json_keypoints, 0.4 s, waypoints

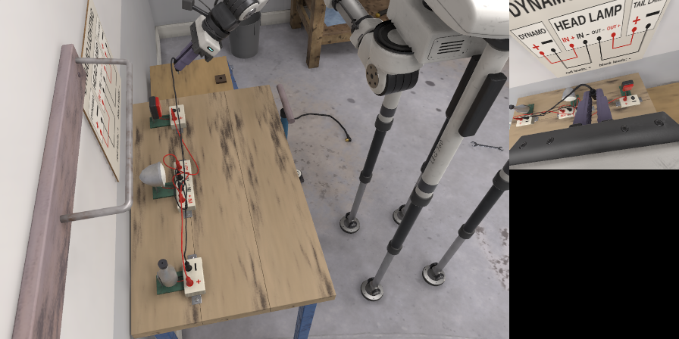R 763 -133 329, 75 0 -66, 0 -100 0, 10. Camera 717 757 992, -9 -61 -79, -98 18 -2
{"arm": {"points": [672.9, -133.0, 408.1, 763.1, -118.0, 328.9, 763.1, -148.3, 329.0]}}

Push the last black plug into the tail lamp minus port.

{"arm": {"points": [675.4, -228.0, 352.8, 765.7, -217.5, 273.8, 765.8, -237.5, 273.7]}}
